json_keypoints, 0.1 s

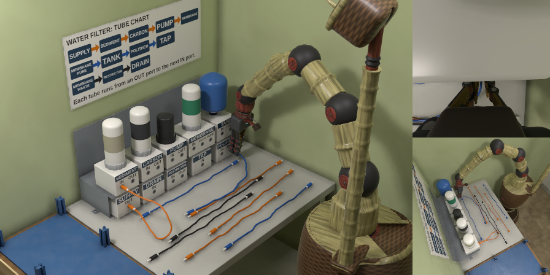R 665 -255 51, 17 -3 -99, -14 -99 0, 12. Camera -546 1661 1418, 50 -70 -50, -81 -58 0
{"arm": {"points": [645.3, -252.4, 169.3, 667.3, -239.5, 51.0, 662.9, -271.3, 51.0]}}

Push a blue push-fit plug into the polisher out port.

{"arm": {"points": [656.5, -253.9, 173.2, 682.0, -247.6, 55.7, 679.3, -267.5, 55.8]}}
